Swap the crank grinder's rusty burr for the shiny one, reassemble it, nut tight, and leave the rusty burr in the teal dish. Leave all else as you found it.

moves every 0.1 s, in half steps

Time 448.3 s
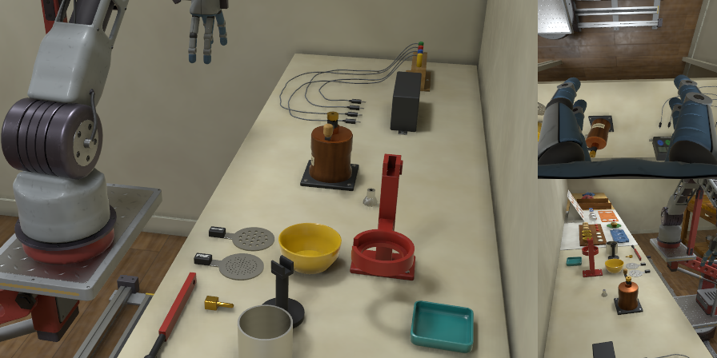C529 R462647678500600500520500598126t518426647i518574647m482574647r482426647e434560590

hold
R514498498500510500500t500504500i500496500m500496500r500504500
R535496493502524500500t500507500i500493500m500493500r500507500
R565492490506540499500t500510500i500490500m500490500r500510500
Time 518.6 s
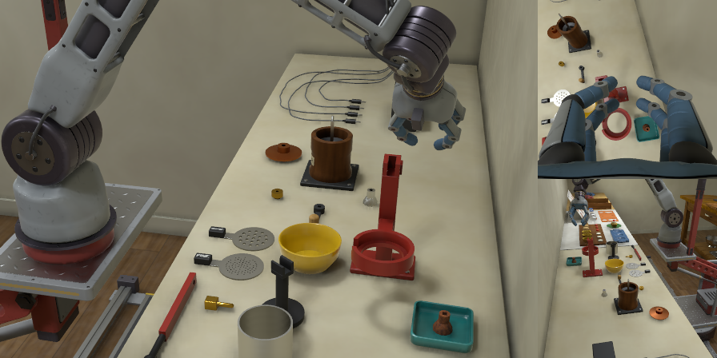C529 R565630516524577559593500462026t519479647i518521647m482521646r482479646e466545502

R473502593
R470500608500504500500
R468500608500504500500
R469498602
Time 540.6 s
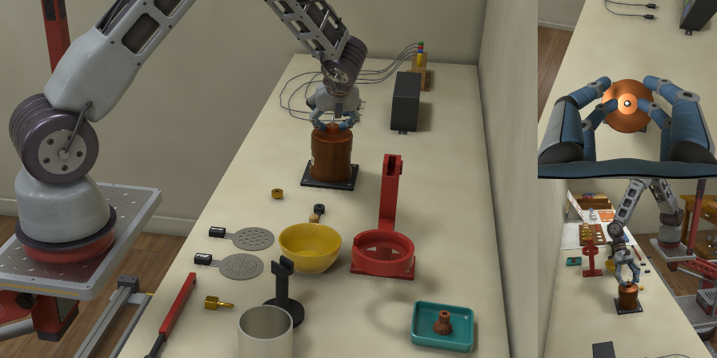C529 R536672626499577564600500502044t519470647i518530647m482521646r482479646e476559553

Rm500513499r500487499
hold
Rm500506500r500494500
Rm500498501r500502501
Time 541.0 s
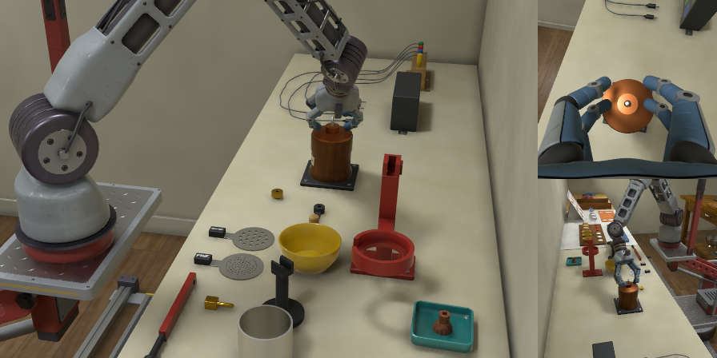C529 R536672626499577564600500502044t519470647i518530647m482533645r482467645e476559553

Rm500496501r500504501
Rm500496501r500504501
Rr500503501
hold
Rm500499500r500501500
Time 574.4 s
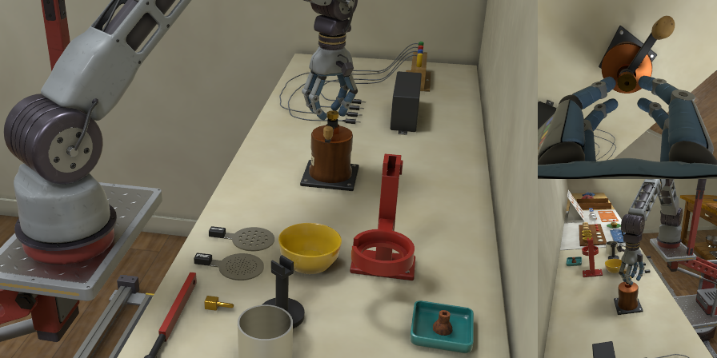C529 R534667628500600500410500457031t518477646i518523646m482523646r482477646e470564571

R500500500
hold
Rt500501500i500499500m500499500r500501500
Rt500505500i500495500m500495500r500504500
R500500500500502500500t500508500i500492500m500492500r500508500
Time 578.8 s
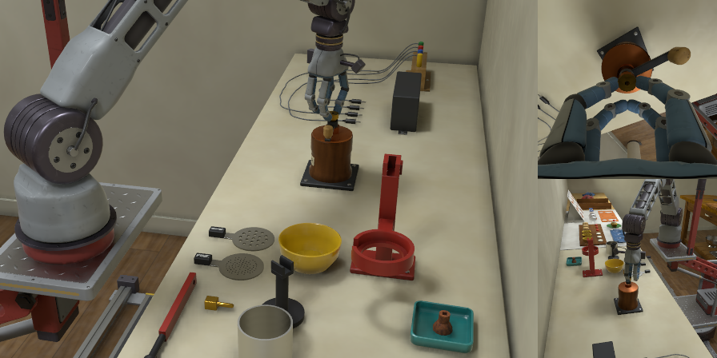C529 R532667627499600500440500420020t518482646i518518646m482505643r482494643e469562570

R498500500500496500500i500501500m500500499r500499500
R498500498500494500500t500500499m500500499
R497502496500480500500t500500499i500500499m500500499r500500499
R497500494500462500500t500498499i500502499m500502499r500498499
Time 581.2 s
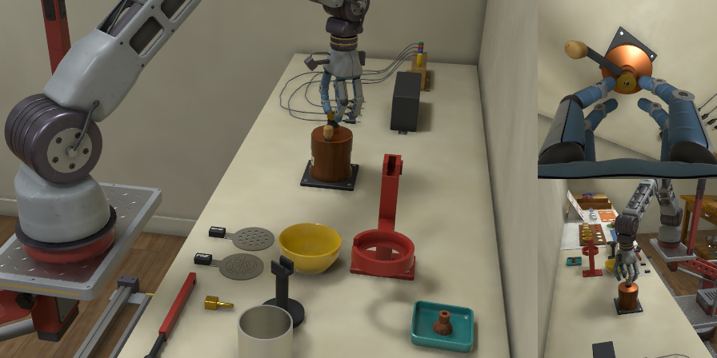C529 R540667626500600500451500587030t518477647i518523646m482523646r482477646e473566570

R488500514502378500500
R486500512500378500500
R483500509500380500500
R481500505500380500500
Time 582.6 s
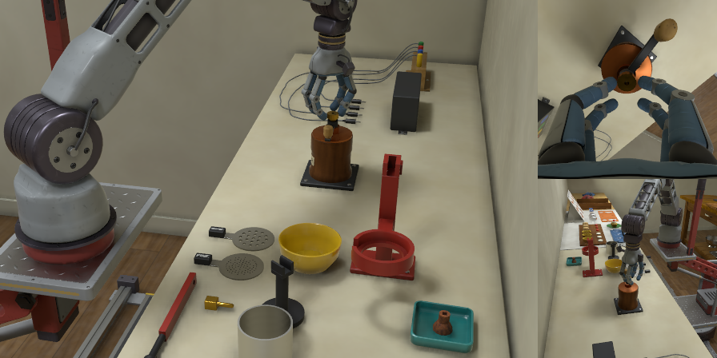C529 R534667628500600500410500456027t518479646i518522646m482522646r482478646e470564571

Rt500504500i500495500m500491500r500504500
R500500500500504500500t500499500i500499500m500496500r500504500
R502500502500506500500i500501499m500496500r500504500
R504500501500524500500t500510497i500486495m500489496r500512496
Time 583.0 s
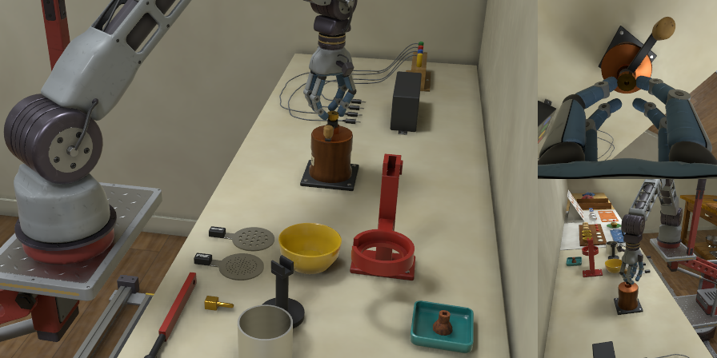C529 R534667628500600500409500459024t518480647i518520647m482515646r482484646e470564571

R509500503500548500500t500520492i500473488m500477489r500524489
R512500502500580500500t500526488i500464481m500470482r500530482
R518500499500604500500m500478486r500523486
R520500497500616500500t501526488i500465482m500478487
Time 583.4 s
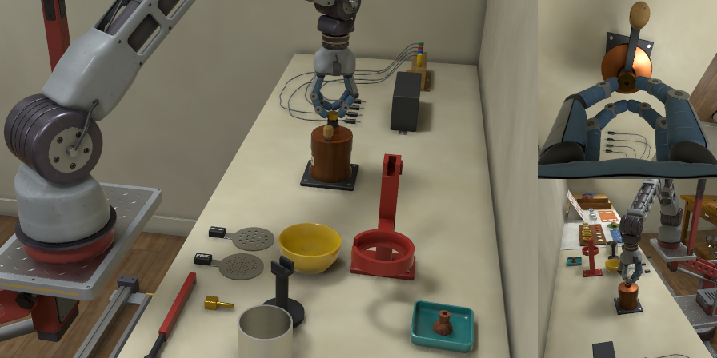C529 R536667629500600500400500509019t518482646i518517646m482505642r482495642e471565571

R519500493500620500500
R517498489500622500500
R512500486498620500500
R508500485498620500500
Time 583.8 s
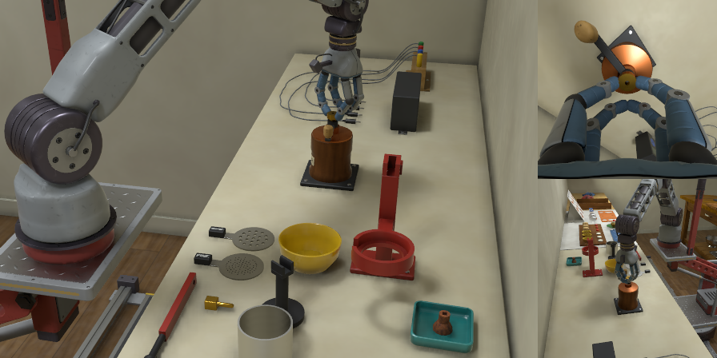C529 R540667627500600500442500581019t519483646i518518646m482505642r482495642e473566570

R506500483500620500500
R501500482500620500500
R497500480500620500500
R493500483498622500500
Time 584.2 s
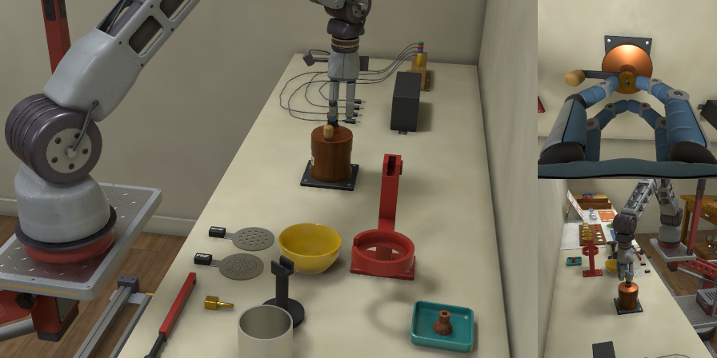C529 R541667623500600500523500597018t519483646i518517646m482505642r482495642e473565568

R489500483498622500500
R486500488500620500500
R484500490500620500500
R483500492500620500500
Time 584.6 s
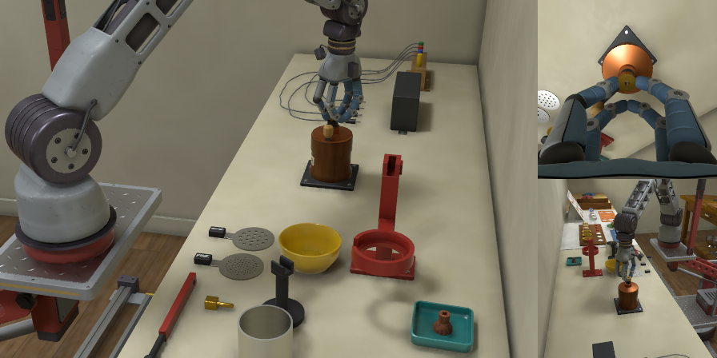C529 R538667620500600500589500546018t519483646i518517646m482505642r482495642e472562566

R481500497500620500500
R480500503500620500500
R481500507500622500500
R483500509498622500500
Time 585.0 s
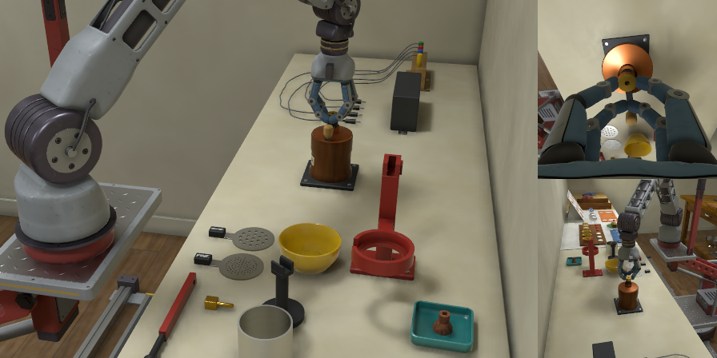C529 R534667619500600500593500462018t519483646i518517646m482505642r482495642e469560566

R486500512498620500500
R488500516500620500500i501464481
R490500518500620500500
R497500519500620500500
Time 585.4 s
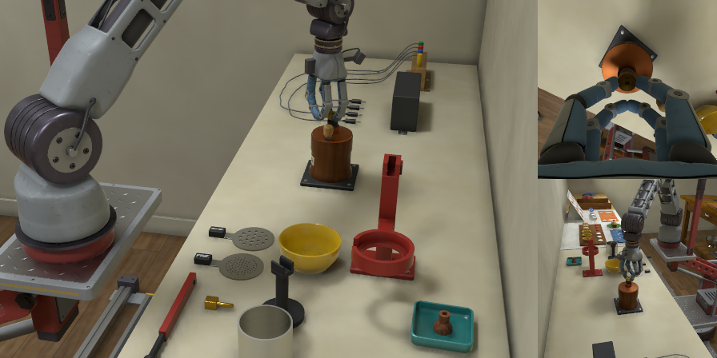C529 R531667622500600500532500405018t519483646i518517646m482505642r482495642e468560567

R501500520500620500500
R505500519500622500500
R507500517500614500500
R506500511500572500500
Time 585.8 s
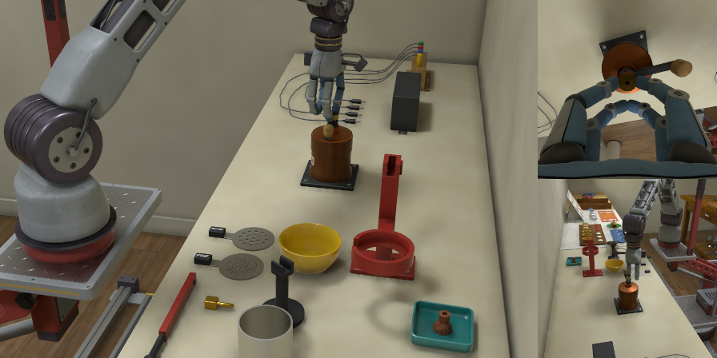C529 R532667626500600500451500413018t519483646i518518646m482505642r482495642e469562570

R503500504500528500500i501464481
Ri501464481
Ri501464481
Rt500519492i501472487m500483491r500517491
Rt500507498i500490497m500494498r500506498
R500500500500498500500t500499500i500500501m500500501r500500501
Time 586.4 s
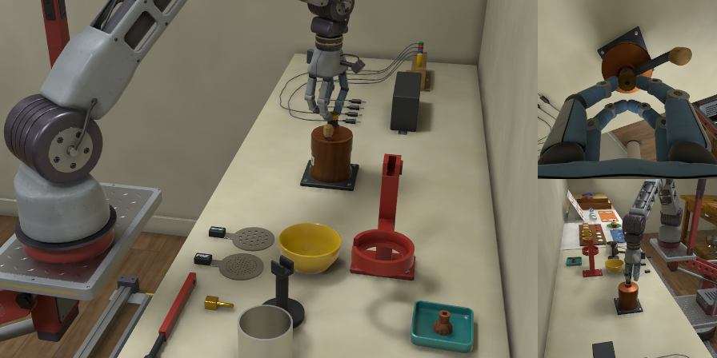C529 R532667627500600500440500420019t519483647i518518647m482505642r482494643e469562570

R500500500500496500500i500501500m500501500r500499500
R500502498500494500500t500500499
R497502496500482500500t500500499i500500499m500500499r500500499
R497500494500462500500t500498499i500502499m500502499r500498499
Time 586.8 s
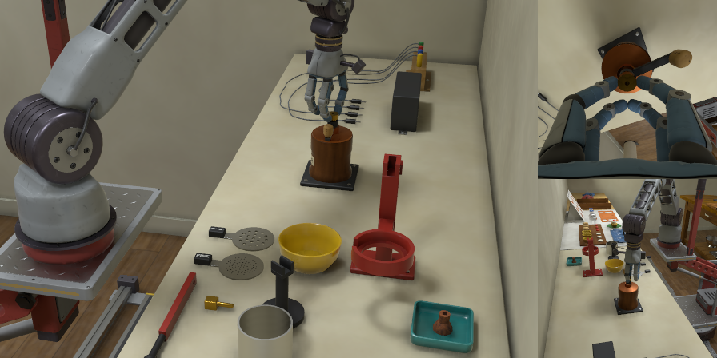C529 R532667626500600500446500416023t519481646i518520647m482507643r482493643e469562570

R496500488500428500500t500494500i500505499m500509501r500491501
R496500484500398500500i500506500m500513503r500488503
R497500480500382500500t500497500i500503500m500512503r500488503
R503500481500378500500t500501500i500500501m500509502r500492502
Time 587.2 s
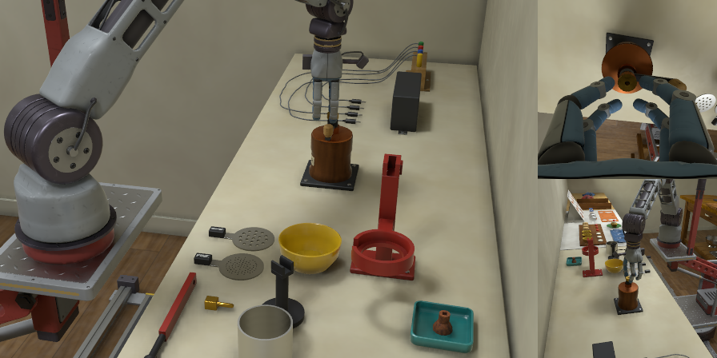C529 R531667624500600500507500400034t519475646i518525646m482518645r482482645e468560568

R507500481502378500500i500499500m500505501r500495501
R510500484502378500500m500503501r500497501
R512500486500378500500
R517500489500378500500
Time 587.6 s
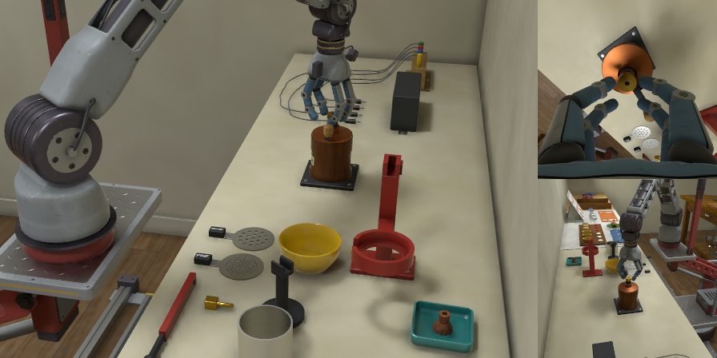C529 R533667620500600500581500441031t519477646i518524646m482523646r482477646e469560566

R519500493500378500500
R520500497500378500500
R519502503500378500500
R519500505500378500500
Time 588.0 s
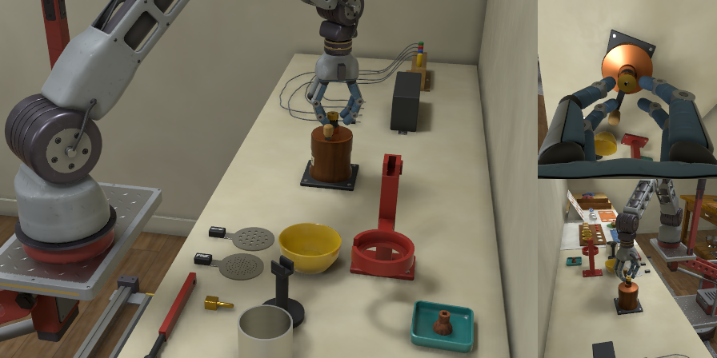C529 R537667619500600500597500524031t519477646i518524646m482523646r482477646e471562566

R516500510500378500500
R514500512500378500500
R511500517500378500500
R509498519500378500500
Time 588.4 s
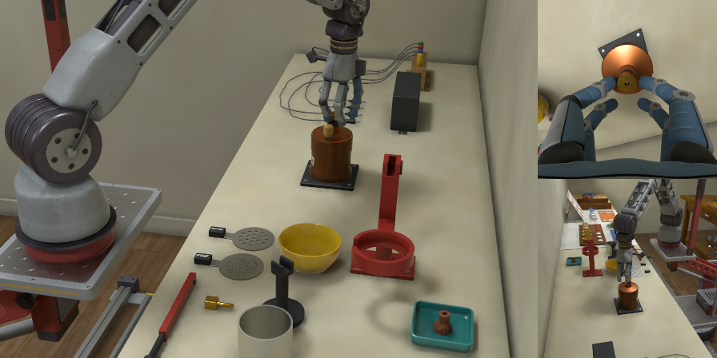C529 R540667622500600500544500590031t519477646i518524646m482523646r482477646e473564568

R503500520500378502500
R501502518500378502500
R495500519502378500500
R490498518502378500500
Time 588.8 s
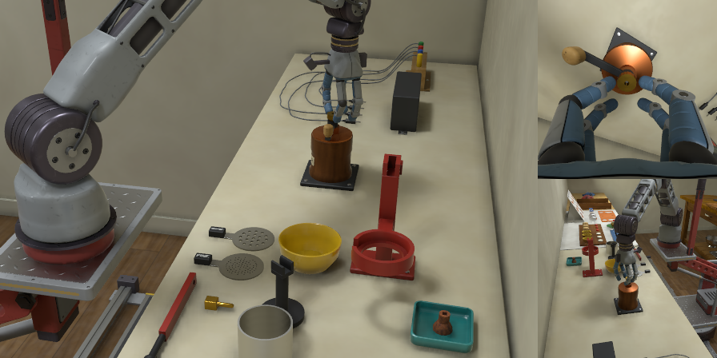C529 R540667626500600500460500592031t519477646i518524646m482523646r482477646e473566570

R488500514500378500500
R488500512500386500500
R489500508500428500500
R496500503500472500500
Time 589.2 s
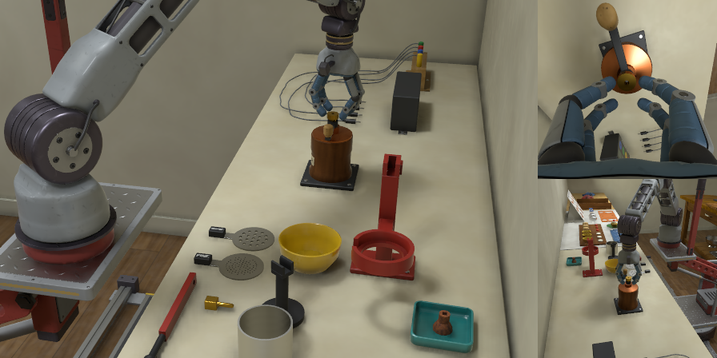C529 R538667628500600500409500541031t519477646i518524646m482523646r482477646e472566571

R500500500
hold
Rt500501500i500499500m500499500r500501500
Rt500504500i500495500m500495500r500505500
R500498498500502500500t500507500i500492500m500492500r500508500
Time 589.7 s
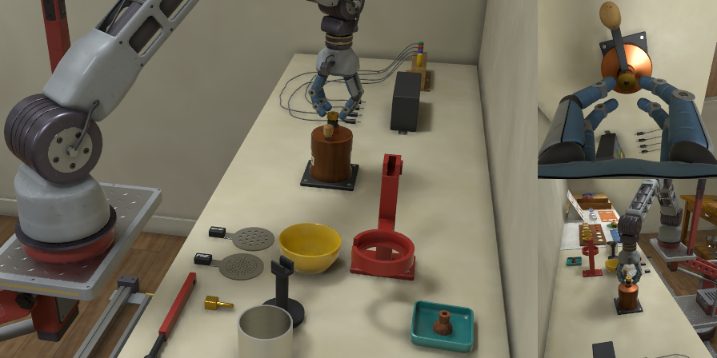C529 R538667628500600500408500539028t519478646i518523646m482522646r482478646e472566571

R502498498500504500500i500490500m500496500r500505500
Rt500499500i500495500m500495500r500505500
R500500500500504500500t500501500i500498499m500499500r500501500
R500500500500508500500t500511496i500485494m500486495r500513495
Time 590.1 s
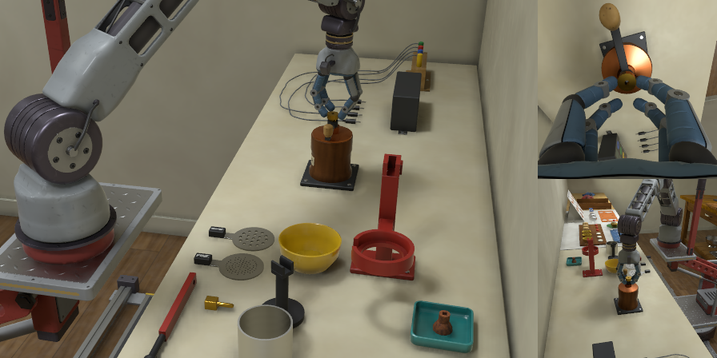C529 R538667628500600500409500540023t519480647i518519647m482516646r482484646e472566571

R504502497500524500500t500521492i500473487m500475488r500525488
R507500495500546500500t500526487i500465481m500469482r500531482
R509500493500576500500t500525488m500478487r500522487
R510500488500600500500t500525488i500464481m500478487r500523487
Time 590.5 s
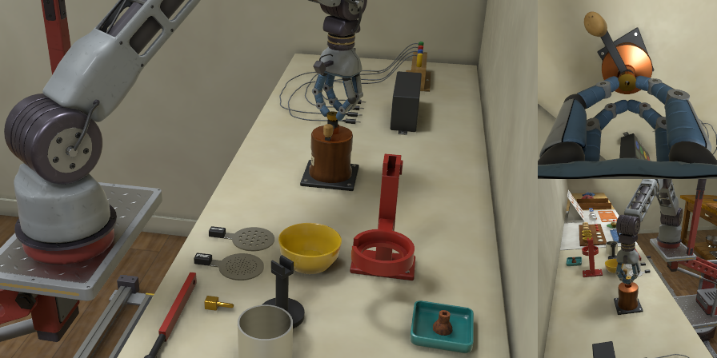C529 R539667627500600500426500568019t519483646i518518646m482505642r482495642e473566571

R510500484500612500500
R506500483500614500500r500522487
R503500481500616500500
R499500482498616500500
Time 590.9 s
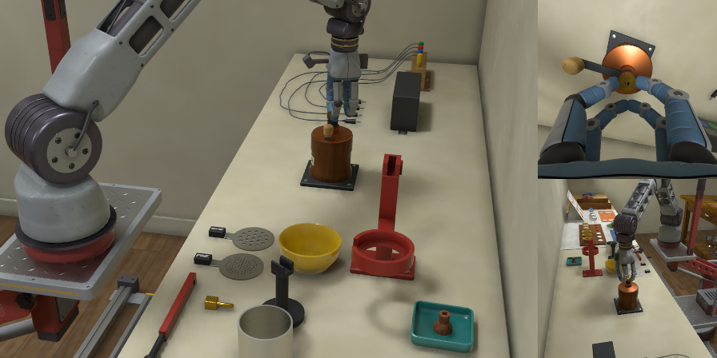C529 R541667624500600501498499600019t518483646i518517646m482505642r482495642e473565569

R495500482498614500500
R492500485500610500500
R492498487500590500500
R493498491500570500500
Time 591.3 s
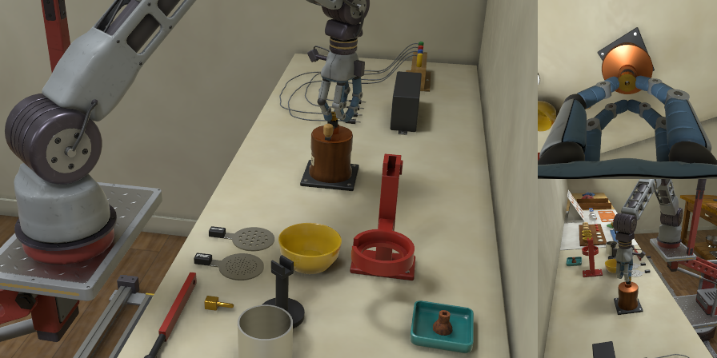C529 R540667621500600500567500574019t518483646i518518646m482505642r482495642e472563567

R493500495500558500500
R493500495500554500500
R491500497500552500500
R491500497500552500500
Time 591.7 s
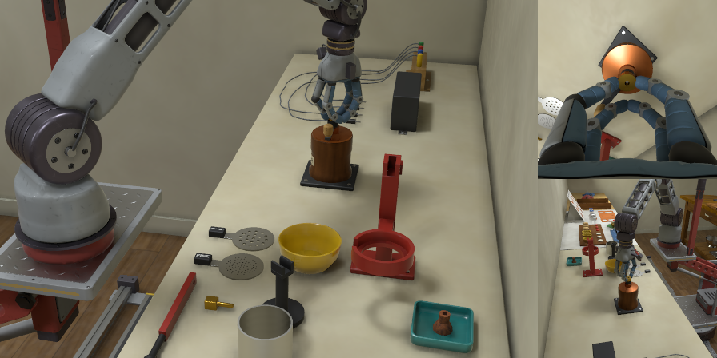C529 R538667620500600501591500542019t518483646i518517646m482505642r482495642e471562566

R491498497500554500500
R492498499500554500500
R492500499500554500500
R492500499500554500500
